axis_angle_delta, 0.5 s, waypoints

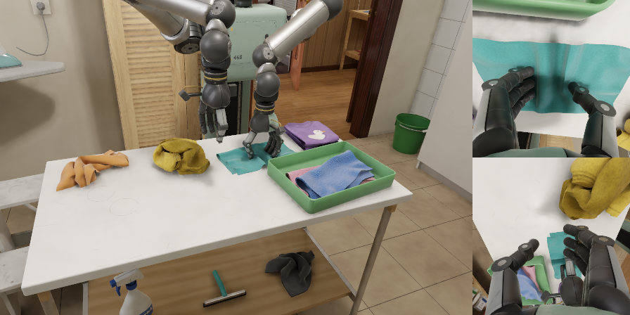R 532 -295 949, 0 0 -100, -100 -1 0, 40, tips 0 -30 145, 23 28 147, 0 28 147, -23 28 147. L 479 -116 819, -1 0 -100, 7 -100 0, 56, tips 0 38 145, 23 -36 147, 0 -36 147, -23 -36 147. Base. Camera 1327 -592 1374, -78 36 -51, 40 92 3

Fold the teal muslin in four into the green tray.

right position: 0.0 0.0 0.0; gripper: 4.0; thumb: 0.0 0.0 0.0; index: 0.0 0.0 0.0; middle: 0.0 0.0 0.0; ring: 0.0 0.0 0.0
left position: 0.0 0.0 -0.2; rotation: -0.87 0.49 -0.01 0.2; gripper: 3.2; thumb: 0.0 -1.5 -0.3; index: 0.0 0.9 -0.1; middle: 0.0 0.9 -0.1; ring: 0.0 0.9 -0.1
base: 0.0 0.0 0.0
